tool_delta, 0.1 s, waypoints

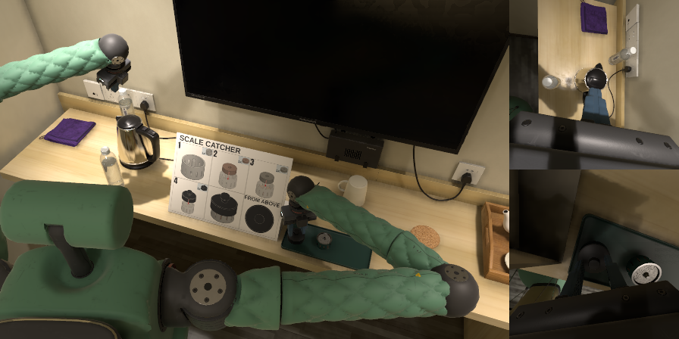R 148 1161 870, 1 100 -1, 98 -1 22, 36. L -474 806 1206, -28 89 36, 51 -18 84, 0. Base. Camera 1205, 0 70 71, 100 0 0

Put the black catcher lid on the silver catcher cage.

R501500499500500500464 L500500501500500500501 B500500500
